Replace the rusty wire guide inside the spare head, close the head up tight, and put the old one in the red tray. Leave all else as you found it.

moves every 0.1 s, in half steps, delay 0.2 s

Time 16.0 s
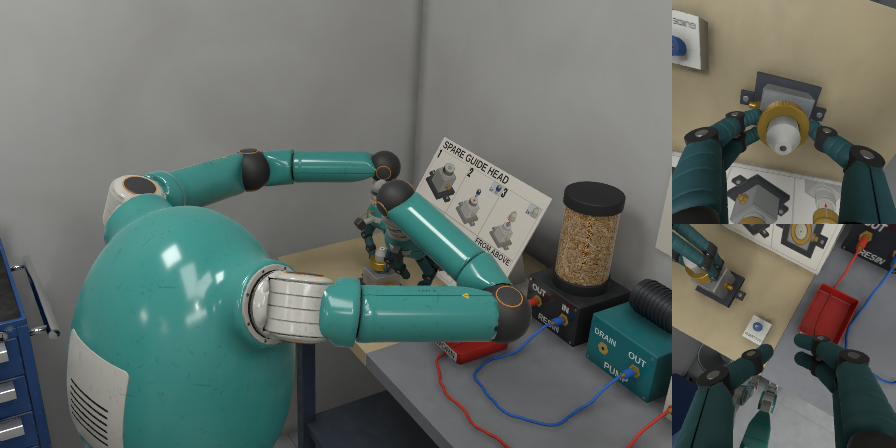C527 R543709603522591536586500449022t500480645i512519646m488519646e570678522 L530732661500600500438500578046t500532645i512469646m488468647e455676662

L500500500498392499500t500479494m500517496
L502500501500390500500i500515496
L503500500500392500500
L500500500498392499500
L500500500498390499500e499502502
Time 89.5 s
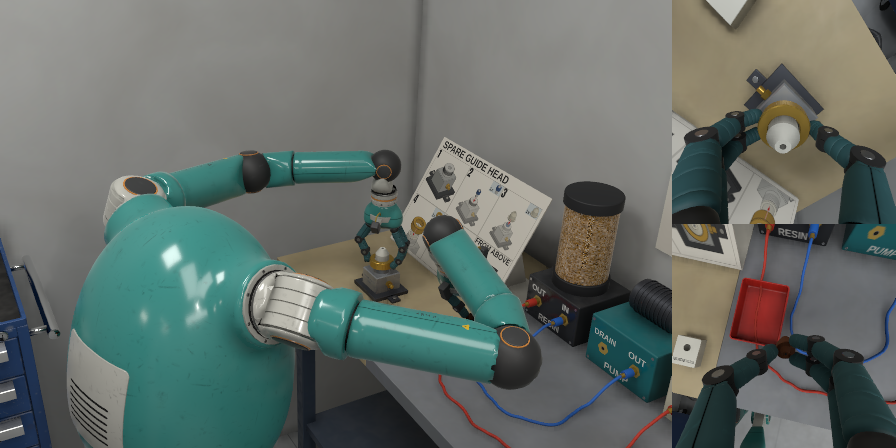C527 R569719582531591528569499427011t500485645i512514646m488513646e568679494 L530732661500600500410500543048t500534646i512469646m488469647e455677662

L503500500500608500500
L501500498500610500500e500490500
L501500498500610500500
L501500498500610500500
L501500498502610501500
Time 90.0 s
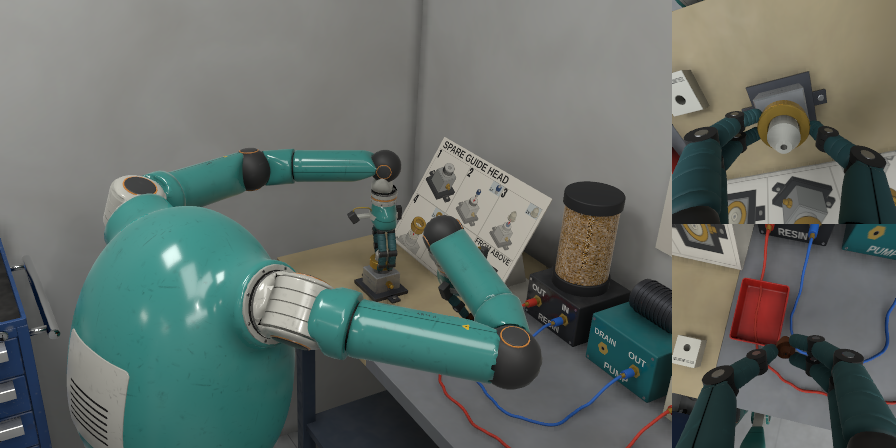C527 R569719582531591528569499427011t500485645i512514646m488513646e568679494 L530732661500600500491500600048t500534646i512469646m488469647e455675662

L501500498502608501500
L501500498500606500500
L501500498500600500500t500492498i500504499m500505499e499492502
L501500498500580500500t500497500i500502500m500502500
L501500498500562500500t500501500i500499500m500499500
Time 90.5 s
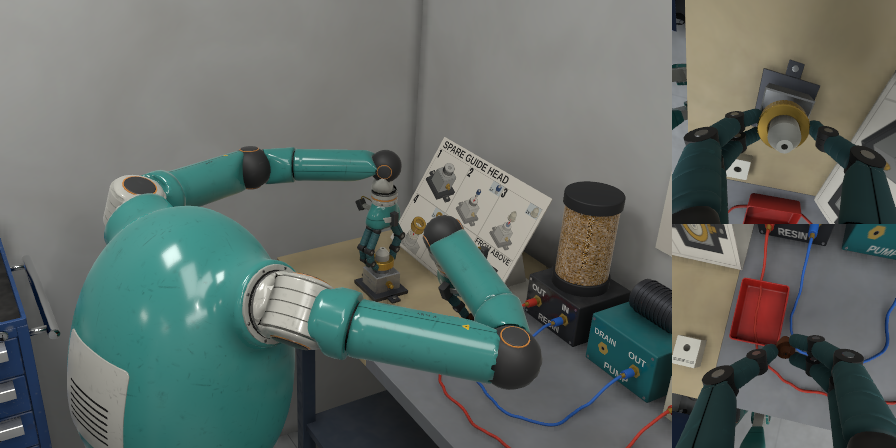C527 R569719582531591528568499427011t500485645i512514646m488513646e568679494 L530732661500600500581500558048t500534646i512469646m488468647e455675662

L500500497501532498500t500503500i500498500m500498500
Lt500504500i500497500m500497500
L499500502500490500500t500504500i500497500m500496500
L500500503500476500500t500502500
L500500500500456500500i500498500m500497500
